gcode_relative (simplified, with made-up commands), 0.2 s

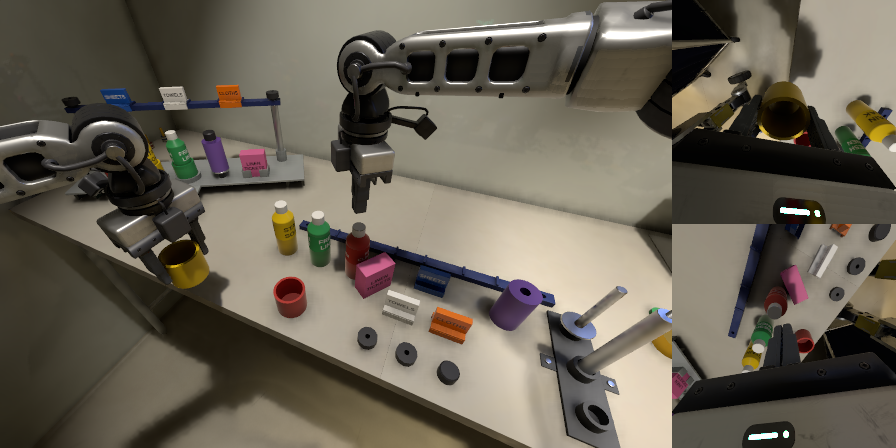R 484 -40 206, 0 0 -100, -96 -26 0, 1. L 407 248 150, 0 0 -100, 87 -50 0, 60. Base. Head 0 42. Camera 124 0 485, 74 0 -67, 0 -100 0

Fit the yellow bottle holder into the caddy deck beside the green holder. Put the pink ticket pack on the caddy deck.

T1 G91 G1 X-0.9 Y-2.2 Z-2.9 A0.1 B0.0 C-2.9 S40.5
T2 G91 G1 X0.0 Y0.0 Z0.0 A0.0 B0.0 C0.0 S53.6
